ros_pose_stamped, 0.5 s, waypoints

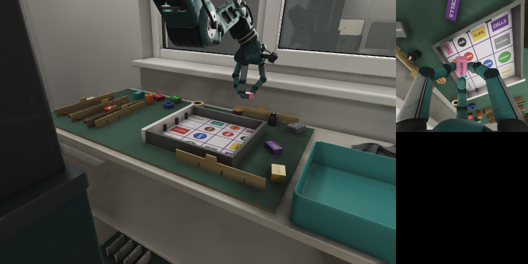R 602 -1 174, -7 2 -100, -56 83 5, 27, tips 0 -21 153, 17 10 156, -22 13 153. Base. Camera -161 -275 407, 77 46 -43, 52 -86 1
pose: {position: {x: 0.6016, y: -0.0009, z: 0.1735}, orientation: {x: 0.294, y: -0.955, z: -0.018, w: 0.030}}
gripper: {position: 0.0272}
thumb: {thumb_x: 0.0000, thumb_y: -0.0212, thumb_z: 0.1530}
index: {index_x: 0.0166, index_y: 0.0096, index_z: 0.1562}
middle: {middle_x: -0.0220, middle_y: 0.0127, middle_z: 0.1526}
base: {forward: 0.0000, left: 0.0000, turn_left: 0.000}

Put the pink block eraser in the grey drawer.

pose: {position: {x: 0.6096, y: -0.0134, z: 0.0893}, orientation: {x: 0.488, y: -0.871, z: -0.066, w: 0.000}}
gripper: {position: 0.0122}
thumb: {thumb_x: 0.0000, thumb_y: -0.0192, thumb_z: 0.1526}
index: {index_x: 0.0128, index_y: 0.0077, index_z: 0.1549}
middle: {middle_x: -0.0223, middle_y: 0.0127, middle_z: 0.1527}
